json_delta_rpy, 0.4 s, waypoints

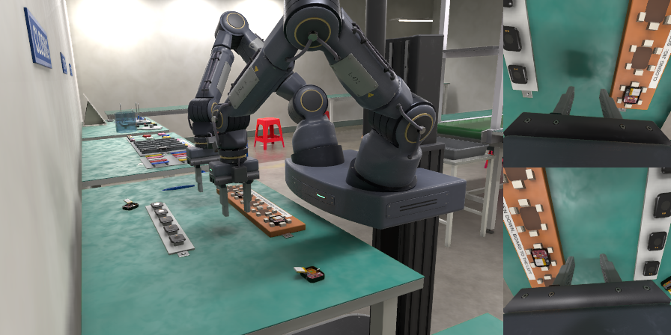R 399 -198 67, -1 0 -100, 100 1 -1, 45. L 398 26 67, 0 0 -100, -100 -1 0, 45. Base. Camera 693 865 388, -36 -90 -24, -92 38 -4

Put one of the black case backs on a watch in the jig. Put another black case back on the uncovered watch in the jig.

{"right": {"position": {"x": 123.5, "y": 10.3, "z": -12.8}, "rotation": {"roll": -0.1, "pitch": -0.2, "yaw": 0.0}}, "left": {"position": {"x": 124.0, "y": -6.8, "z": -12.4}, "rotation": {"roll": 0.0, "pitch": -0.3, "yaw": 0.0}}, "base": {"forward": 0.0, "left": 0.1, "turn_left": 0.0}}
